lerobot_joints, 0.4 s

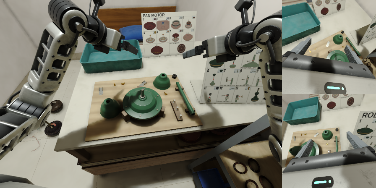R joints 44 26 -21 117 -140 93 16, 532 -144 295, 70 32 -64, 42 -91 0, 110. L joints 45 29 -23 117 -139 91 18, 533 145 295, 70 -32 -64, -42 -91 0, 110. Torso joints 461. Base. Head 8 49. Camera 117 11 512, 65 10 -75, 15 -99 0
{"right_j1.pos": 44.0, "right_j2.pos": 26.3, "right_j3.pos": -21.1, "right_j4.pos": 117.1, "right_j5.pos": -140.0, "right_j6.pos": 92.8, "right_j7.pos": 15.7, "right_grip.pos": 100, "left_j1.pos": 45.2, "left_j2.pos": 28.6, "left_j3.pos": -23.3, "left_j4.pos": 117.0, "left_j5.pos": -138.5, "left_j6.pos": 91.2, "left_j7.pos": 17.7, "left_grip.pos": 100, "t1.pos": 461.4, "forward.pos": 0.0, "left.pos": 0.0, "turn_left.pos": 0.0, "pan.pos": 8.3, "tilt.pos": 48.8}

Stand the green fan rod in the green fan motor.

{"right_j1.pos": 50.6, "right_j2.pos": 25.7, "right_j3.pos": -20.7, "right_j4.pos": 108.1, "right_j5.pos": -137.4, "right_j6.pos": 91.9, "right_j7.pos": 11.7, "right_grip.pos": 100, "left_j1.pos": 47.4, "left_j2.pos": 26.1, "left_j3.pos": -28.7, "left_j4.pos": 113.8, "left_j5.pos": -138.0, "left_j6.pos": 93.1, "left_j7.pos": 15.3, "left_grip.pos": 62, "t1.pos": 461.4, "forward.pos": 0.0, "left.pos": 0.0, "turn_left.pos": 0.0, "pan.pos": 8.2, "tilt.pos": 48.7}
